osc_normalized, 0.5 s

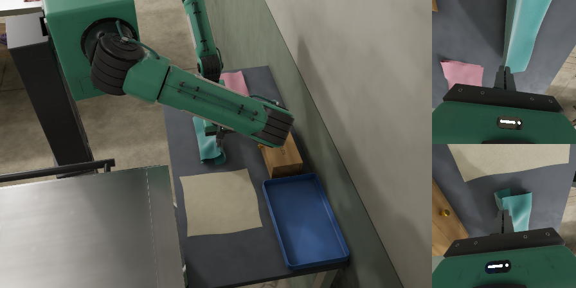R 396 -103 934, 0 1 -100, -98 18 0, 2. L 429 88 934, 0 0 -100, -98 19 0, 2. Base. Camera 25 -1081 2126, 23 62 -75, 94 -35 0

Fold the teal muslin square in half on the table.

[0.219, -0.038, -0.201, 0.000, 0.000, 0.000, 1.00, 0.226, -0.039, -0.198, 0.000, 0.000, 0.000, 1.00, 0.000, 0.000, 0.000]
